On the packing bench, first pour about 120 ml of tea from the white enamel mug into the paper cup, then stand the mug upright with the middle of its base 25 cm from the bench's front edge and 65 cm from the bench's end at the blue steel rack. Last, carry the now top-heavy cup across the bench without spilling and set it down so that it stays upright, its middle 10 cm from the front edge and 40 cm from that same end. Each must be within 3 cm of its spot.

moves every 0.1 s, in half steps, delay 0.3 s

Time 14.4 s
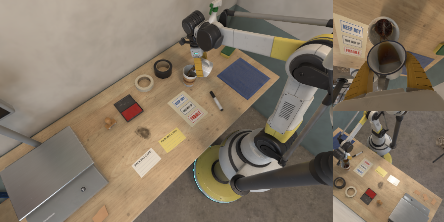C563 R545675401530595490529500596079e592581326

R504498499512500534500
R503498499509500530500
R501498498507500523500
R500498500504500512500
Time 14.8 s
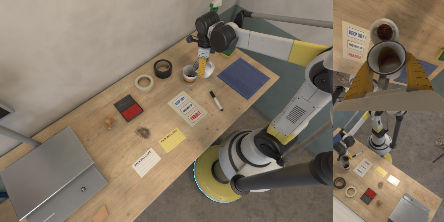C563 R546675401510600497530500596079e601578317

hold
hold
R500500500500500500500
hold
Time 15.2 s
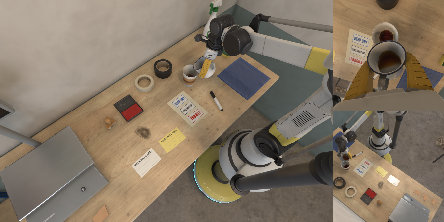C563 R546675401492600502530500596079e607577310

R500498500
R500496500501500504500
R503496499503500510500
R503494497507500517500
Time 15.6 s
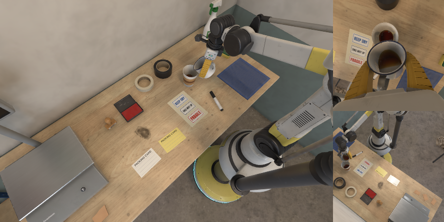C563 R546675401492600503530500596079e607577310

R500492494509500524500
R489490483509498529500
R475490468510496531500
R458492450510494533500
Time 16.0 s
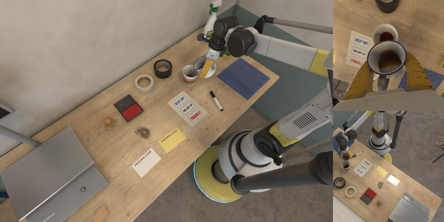C563 R546674400485599505530500596079e609577307

R444496436509492530500
R432496426507490530500
R428496420506488532500
R430496421506488532500
